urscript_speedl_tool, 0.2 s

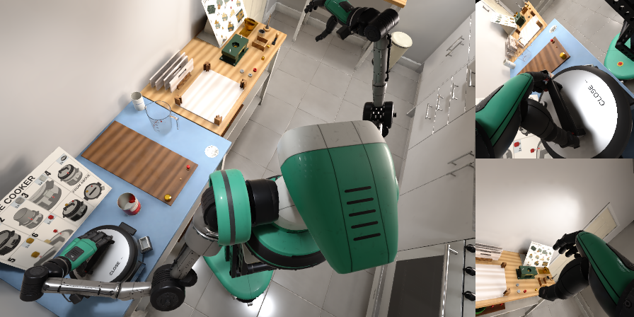R 308 480 748, -26 86 43, -44 -51 74, 77, tips 15 1 124, 21 92 126, 4 93 125, -13 93 121, -27 93 108. L -367 958 92, -6 100 1, -47 -2 -88, 96, tips 25 14 122, 21 -118 118, 3 -103 122, -12 -109 121, -29 -106 101. Base. Camera 1986, 11 88 45, 99 -13 0

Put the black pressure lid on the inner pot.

speedl(in_tool([0.000, 0.000, 0.000, 0.00, 0.00, 0.00]), a=5) # right
rq_move(53) # right
set_thumb([0.000, 0.000, 0.000]) # right
set_index([0.000, 0.000, 0.000]) # right
set_middle([0.000, 0.000, 0.000]) # right
set_ring([0.000, 0.000, 0.000]) # right
set_little([0.000, 0.000, 0.000]) # right
speedl(in_tool([-0.009, 0.002, -0.020, -0.02, -0.02, -0.30]), a=5) # left
rq_move(2) # left
set_thumb([-0.006, 0.000, 0.000]) # left
set_index([0.000, 0.000, 0.000]) # left
set_middle([0.000, 0.000, 0.000]) # left
set_ring([0.000, 0.000, 0.000]) # left
set_little([0.000, 0.000, 0.000]) # left
set_base([0.000, 0.000, 0.00])
